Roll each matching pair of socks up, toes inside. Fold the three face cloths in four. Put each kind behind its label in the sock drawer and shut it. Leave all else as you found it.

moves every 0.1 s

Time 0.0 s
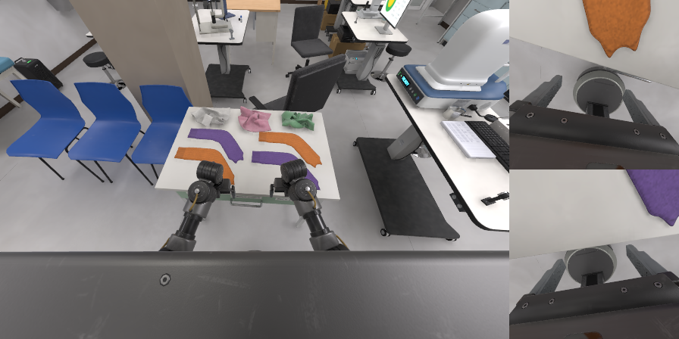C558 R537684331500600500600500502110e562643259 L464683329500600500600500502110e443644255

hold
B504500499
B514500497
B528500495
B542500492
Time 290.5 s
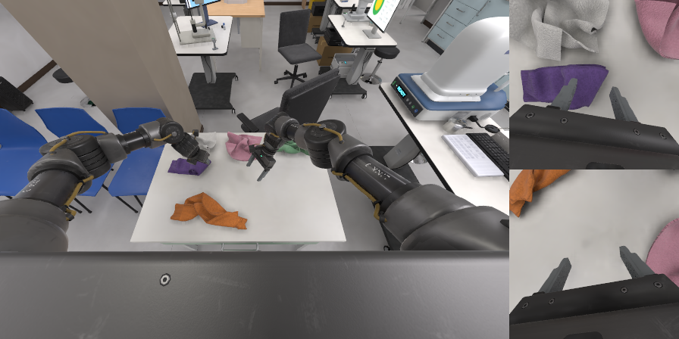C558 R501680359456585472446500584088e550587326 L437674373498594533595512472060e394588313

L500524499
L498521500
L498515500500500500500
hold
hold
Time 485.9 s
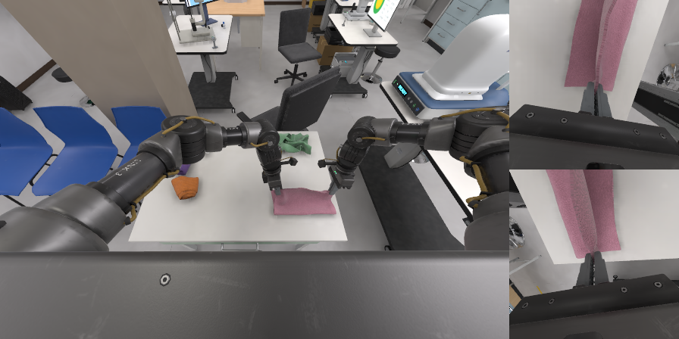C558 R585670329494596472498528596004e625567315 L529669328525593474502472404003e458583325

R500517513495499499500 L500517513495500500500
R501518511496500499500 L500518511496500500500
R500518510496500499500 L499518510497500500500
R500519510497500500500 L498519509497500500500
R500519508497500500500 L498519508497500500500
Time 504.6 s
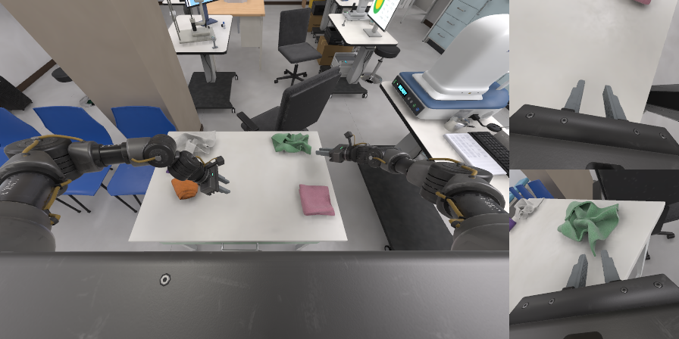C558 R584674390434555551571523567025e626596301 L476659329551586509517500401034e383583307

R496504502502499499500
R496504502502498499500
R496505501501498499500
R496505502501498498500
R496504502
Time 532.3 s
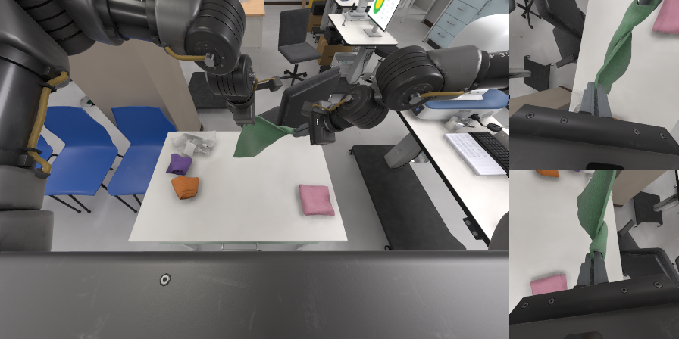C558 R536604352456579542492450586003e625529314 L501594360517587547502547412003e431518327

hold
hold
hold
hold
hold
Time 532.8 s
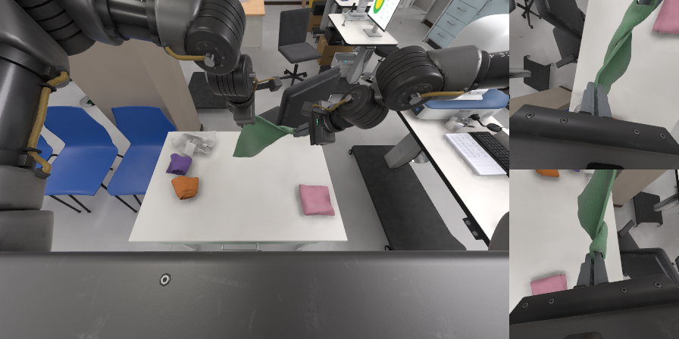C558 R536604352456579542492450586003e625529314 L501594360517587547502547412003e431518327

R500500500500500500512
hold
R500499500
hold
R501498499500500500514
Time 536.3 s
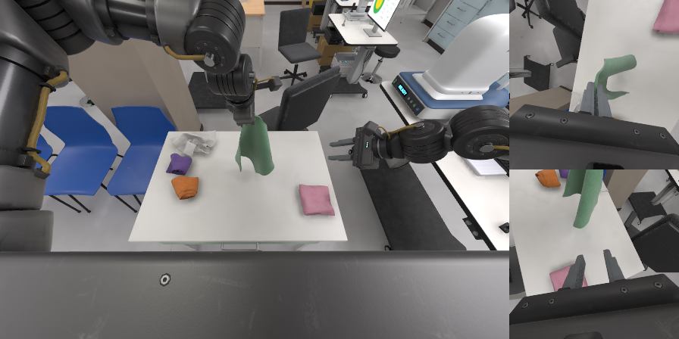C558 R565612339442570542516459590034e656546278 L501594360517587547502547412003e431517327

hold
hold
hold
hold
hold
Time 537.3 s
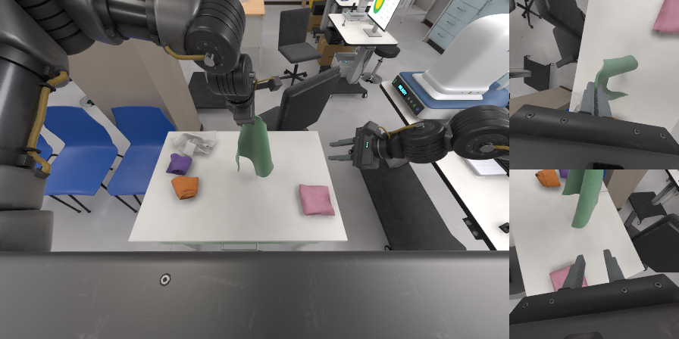C558 R565612339442570542516459590034e656546278 L501594360517587547502547412003e431517327

hold
hold
hold
hold
hold
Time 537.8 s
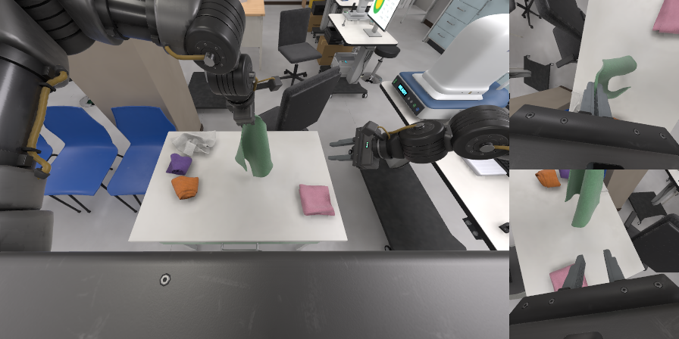C558 R565612339442570542516459590034e656546278 L501594360517587547502547412003e431517327

hold
hold
hold
hold
hold
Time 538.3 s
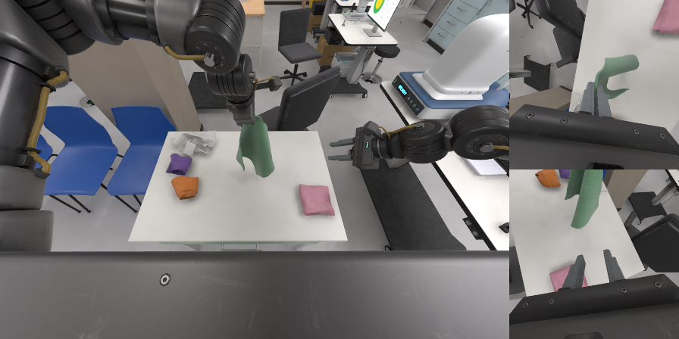C558 R565612339442570542516459590034e656546278 L501594360517587547502547412003e431517327

hold
hold
hold
hold
hold
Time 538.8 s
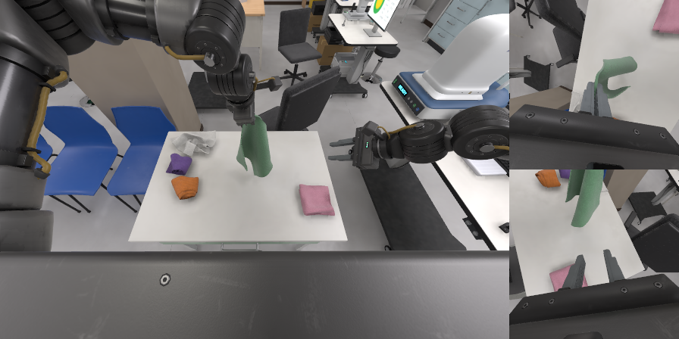C558 R565612339442570542516459590034e656546278 L501594360517587547502547412003e431517327

hold
hold
hold
hold
hold
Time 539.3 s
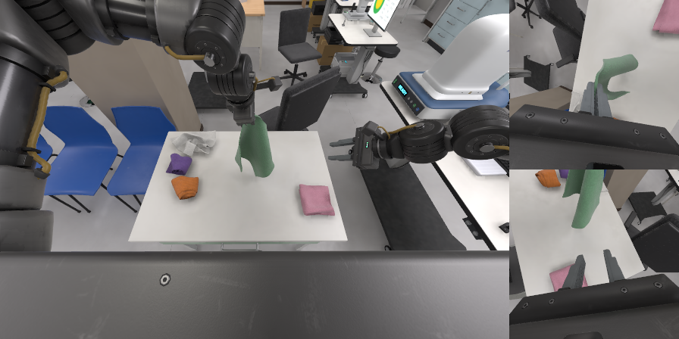C558 R565612339442570542516459590034e656546278 L501594360517587547502547412003e431517327

hold
hold
hold
hold
hold
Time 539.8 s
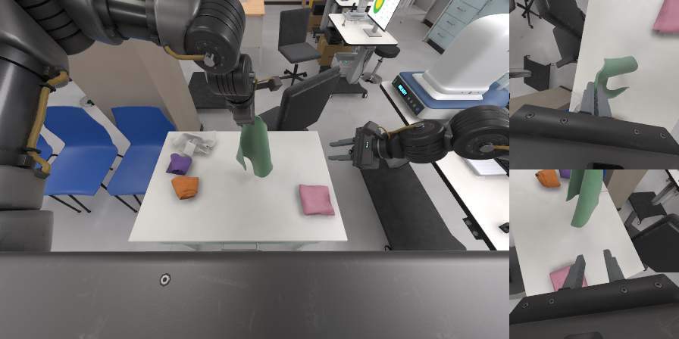C558 R565612339442570542516459590034e656546278 L501594360517587547502547412003e431517327

hold
hold
hold
hold
hold
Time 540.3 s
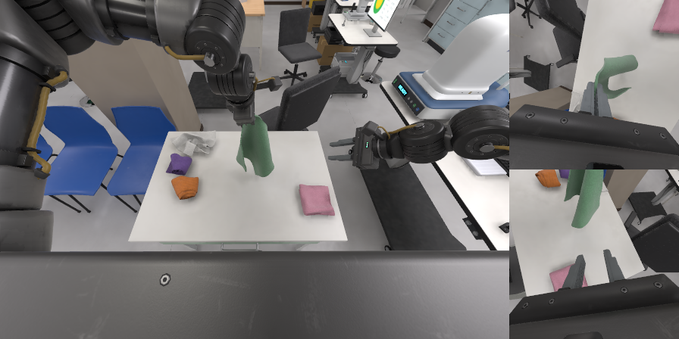C558 R565612339442570542516459590034e656546278 L501594360517587547502547412003e431517327

hold
hold
hold
hold
hold
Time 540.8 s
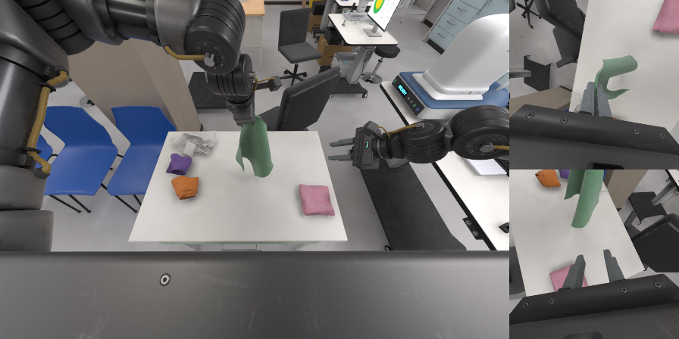C558 R565612339442570542516459590034e656546278 L501594360517587547502547412003e431517327

hold
hold
hold
hold
hold
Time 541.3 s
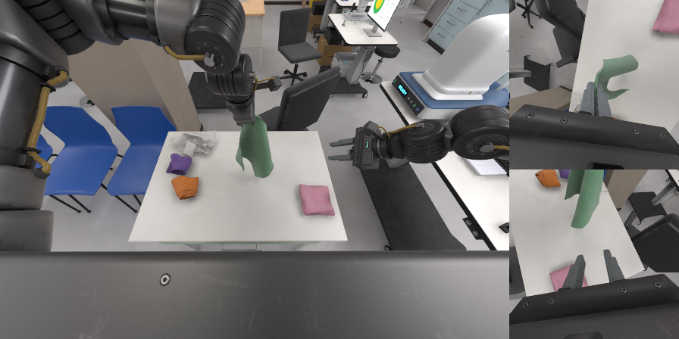C558 R565612339442570542516459590034e656546278 L501594360517587547502547412003e431517327

hold
hold
hold
hold
hold
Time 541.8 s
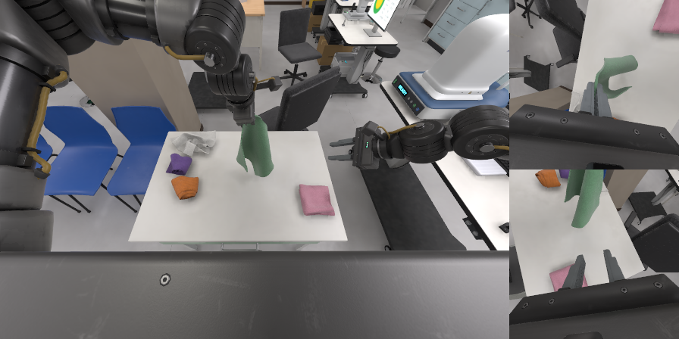C558 R565612339442570542516459590034e656546278 L501594360517587547502547412003e431517327

hold
hold
hold
hold
hold
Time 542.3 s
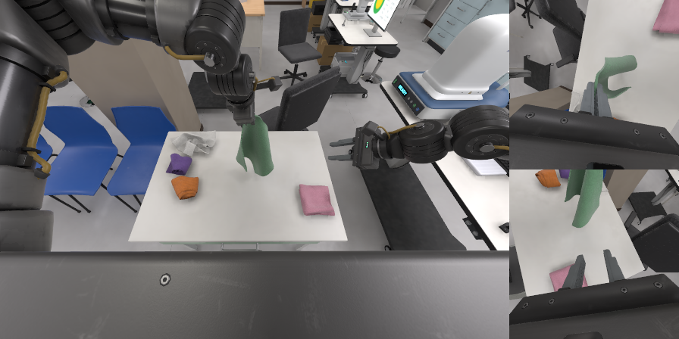C558 R565612339442570542516459590034e656546278 L501594360517587547502547412003e431517327

hold
hold
hold
hold
hold
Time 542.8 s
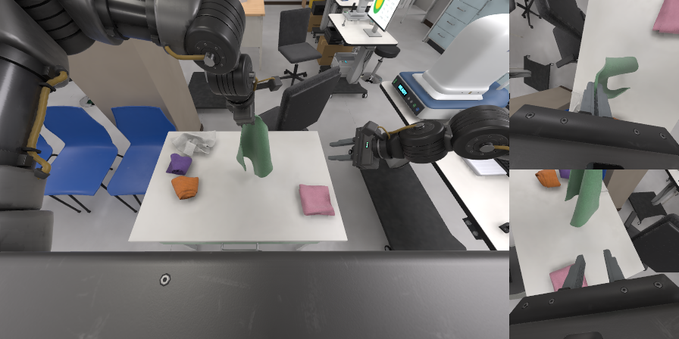C558 R565612339442570542516459590034e656546278 L501594360517587547502547412003e431517327

hold
hold
hold
hold
hold
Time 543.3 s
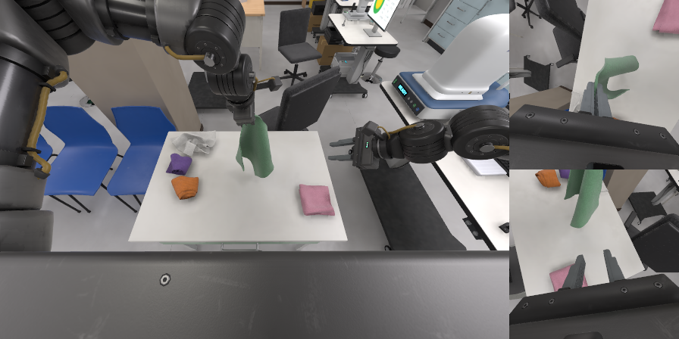C558 R565612339442570542516459590034e656546278 L501594360517587547502547412003e431517327

hold
hold
hold
hold
hold
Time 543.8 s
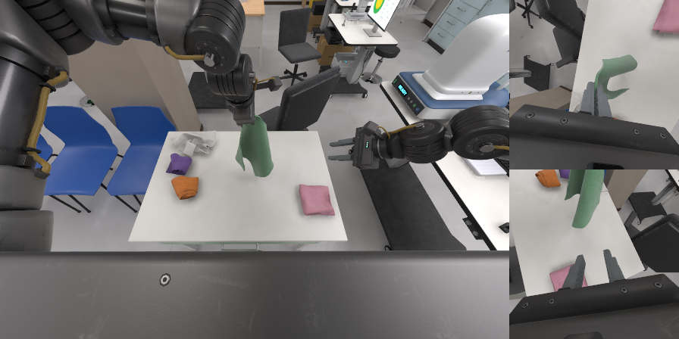C558 R565612339442570542516459590034e656546278 L501594360517587547502547412003e431517327

hold
hold
hold
hold
hold
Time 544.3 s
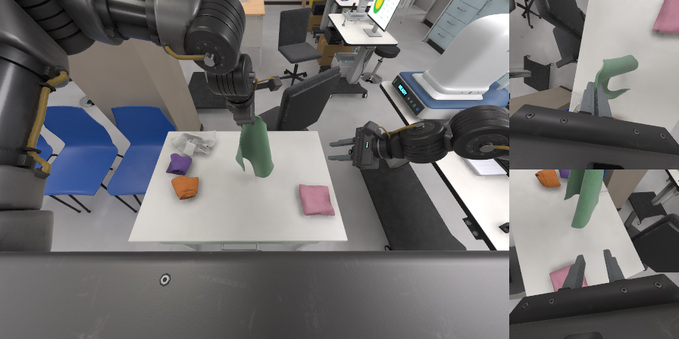C558 R565612339442570542516459590034e656546278 L501594360517587547502547412003e431517327

hold
hold
hold
hold
hold
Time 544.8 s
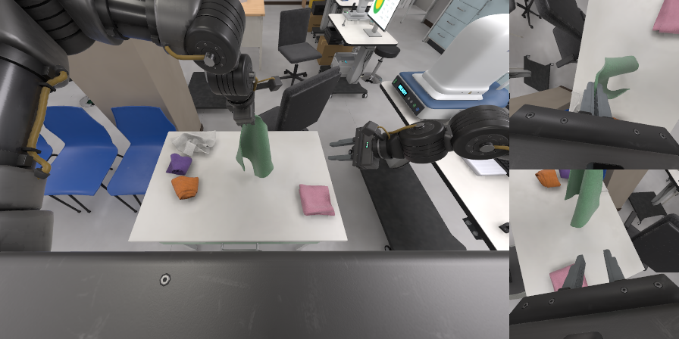C558 R565612339442570542516459590034e656546278 L501594360517587547502547412003e431517327

hold
hold
hold
hold
hold
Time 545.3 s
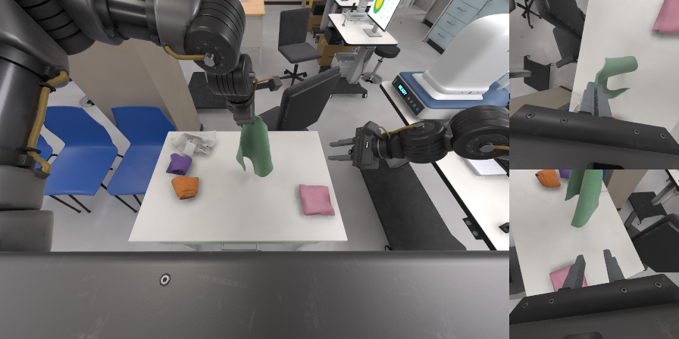C558 R565612339442570542516459590034e656546278 L501594360517587547502547412003e431517327

hold
hold
hold
hold
hold
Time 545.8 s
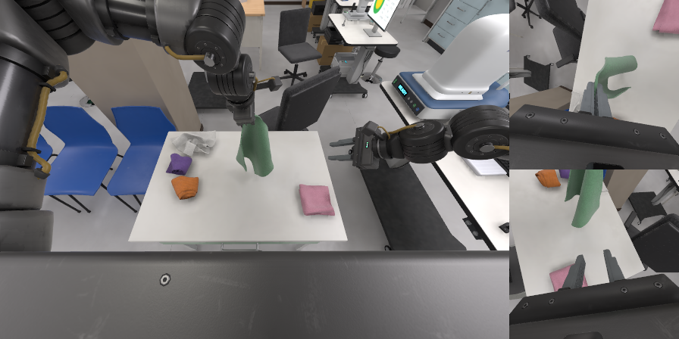C558 R565612339442570542516459590034e656546278 L501594360517587547502547412003e431517327

hold
R499501500500500501500 L500500499501504502500
R498503500499500502500 L499500499501508504500
R497505500499500503500 L499500499502512506500
R497506500499500504500 L499499499502515508500
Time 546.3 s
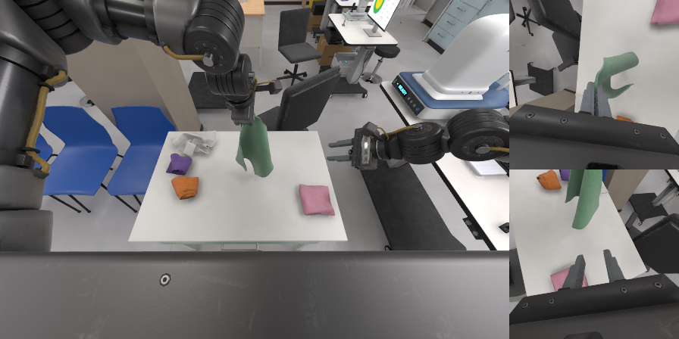C558 R564613339440568542517460590034e656547278 L500594360517587547489549413003e431517327

R497507499499500505500 L499500498502517509500
R497507499499500505500 L499500498502518509500
R496508499499500506500 L498500498503518509500
R495507500499499506500 L498500498503518509500
R496507500499499505500 L499500498503517509500
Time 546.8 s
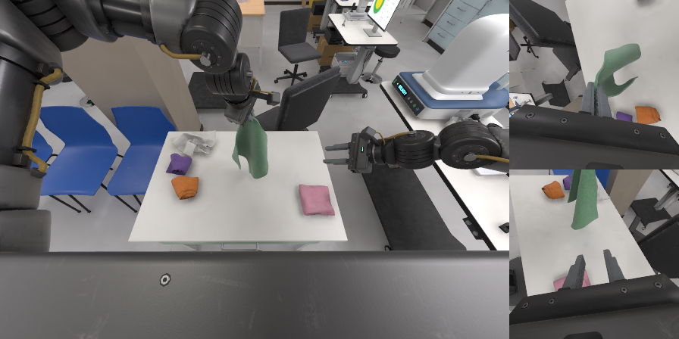C558 R562617339434563540520464591034e656550277 L500594359517588545456548424003e430516326

R496507500499500505500 L499500498502517508500
R496507500498500505500 L499499498502518508500
R496508500498500505500 L499499498503518509500e499494498
R496507500499500505500 L499500498503518509500
R496508499499500505500 L499500498503518508500
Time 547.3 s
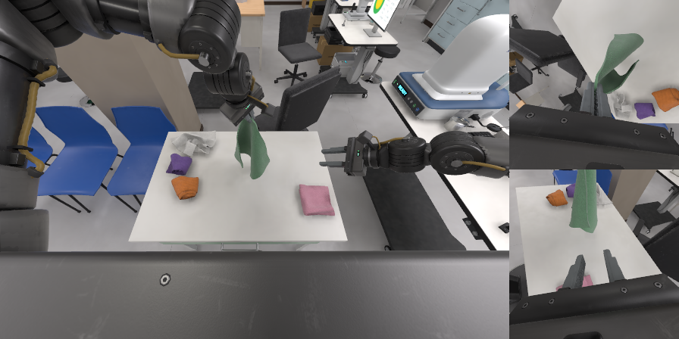C558 R560621339429559538523468592034e656554278 L500594358518588544429542443003e430514325

R497507499499500505500 L499500498502518508500
R496507500499499505500 L499500498502518508500
R496507500499499505500 L498500498503517509500
R496507500499500505500 L498500498503517508500
R496507499498500505500 L499499498503518508500
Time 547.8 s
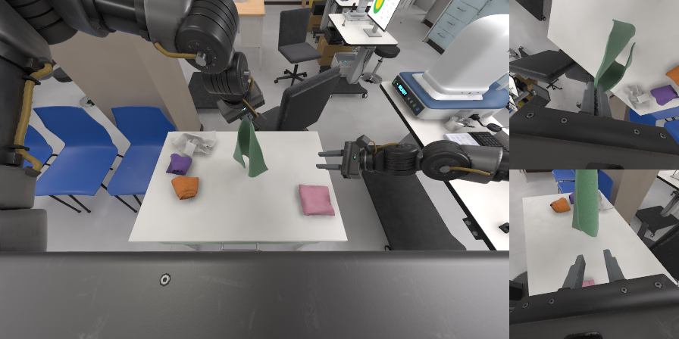C558 R559624339424553537525472593034e655557279 L499594357518589542411533469003e429513325

R496507499498500505500 L499499498503518508500e499494497
R496507500499500505500 L499500498503518508500
R496507500499500505500 L498500498503518508500
R496507500499500505500 L499500499502517508500
R496508500499500505500 L499499499502518508500
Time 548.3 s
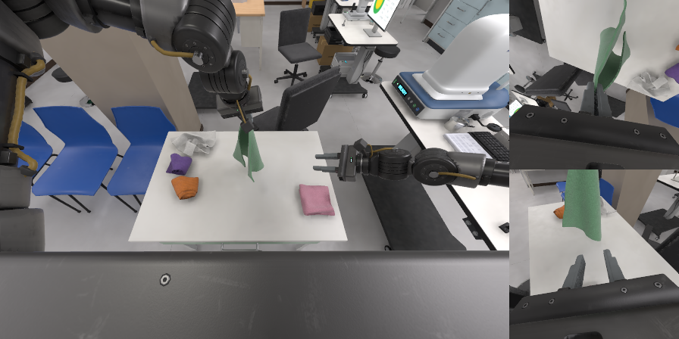C558 R557628339419547535527477594034e654560281 L499594356518590541402520499003e429511324

R496508500499499505500 L499500498503518508500
R496507500499499505500 L498500498503518507500
R496507499499500505500 L498500498503518507500
R496507499498500505500 L498499498503518507500
R496507500498500505500 L499499498503518508500
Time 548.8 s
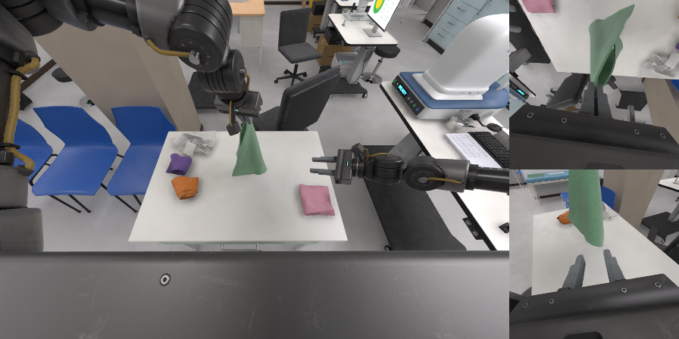C558 R555631339415541533528482594034e653564282 L498594355519590539405507531003e428510323

R496507500499500505500e495506507 L499499498503518508500e502493497
R496507500499500505500e495508506 L500500498503518508500
R496507500499500505500e496508505 L499500498503518507500
R496508500499500505500 L499500498503518507500
R496507499499500505500 L498499498503518507500
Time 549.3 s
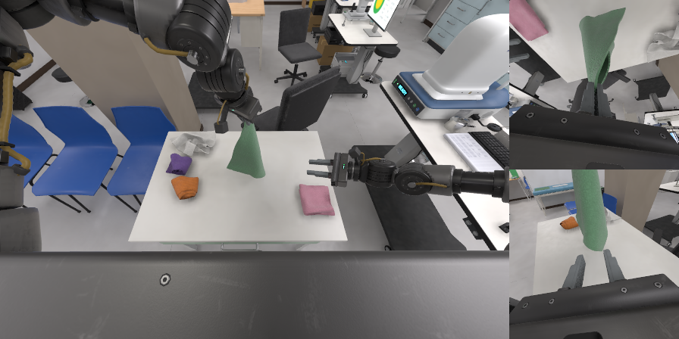C558 R553635339412534532529486595034e651568285 L498594355519590538419493558003e428508322

R496507499499499505500 L498500498503518507500
R496507500499499505500 L499500498503518507500
R496508500498500505500 L499500498503518507500
R496507500498500505500 L499500499503518507500
R496507500499500505500 L499500499503518507500
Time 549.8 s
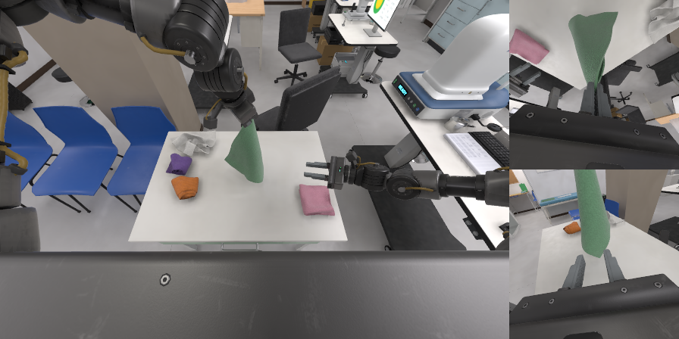C558 R551639339409528531529491595034e648573287 L497594354520591537439482577003e427507322

R496507500499500505500 L499500498503518507500
R496508500499500505500 L498499498503519507500
R496507499499500505500 L498500498503518507500e500495498
R496507500499500505500 L499500498503518507500
R496507499498500505500 L500500498503518506500
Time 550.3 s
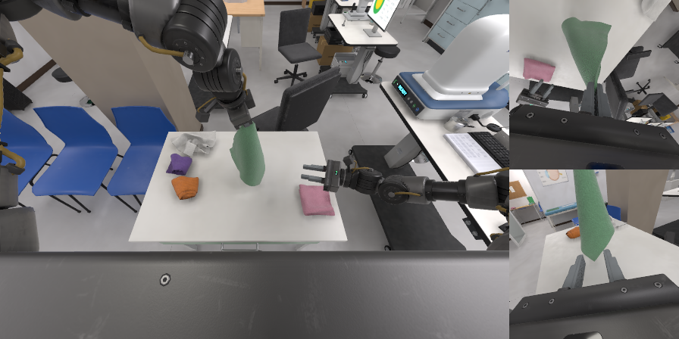C558 R549642339407521530530495595034e646580288 L497595353520591535469472591003e428505321

R496507500498500505500 L499499498503519506500
R496507500499500505500 L498499499503518506500
R496506500500500505500 L499500498502515506500
R498505500499500503500 L499500499501511504500
L500500499501506502500
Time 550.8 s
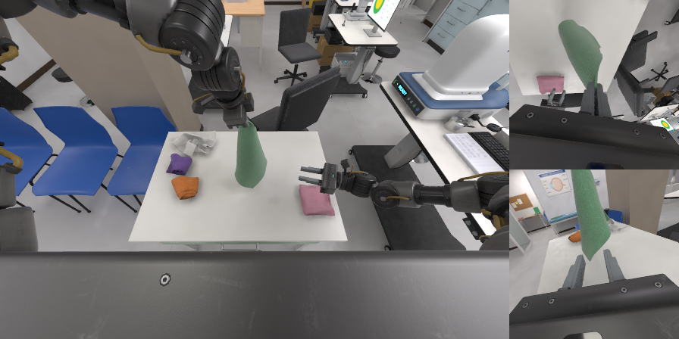C558 R547646339405514529530500596034e643585288 L496594352520592533498466594003e427505320

hold
hold
hold
hold
hold
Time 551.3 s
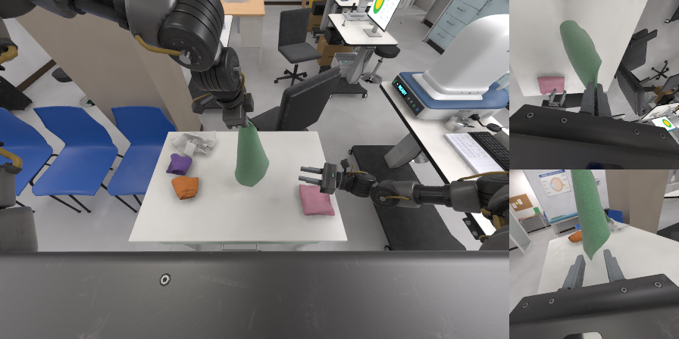C558 R547646339405514529530500596034e643586288 L496595352520592534499466594003e427505320

hold
hold
hold
hold
hold
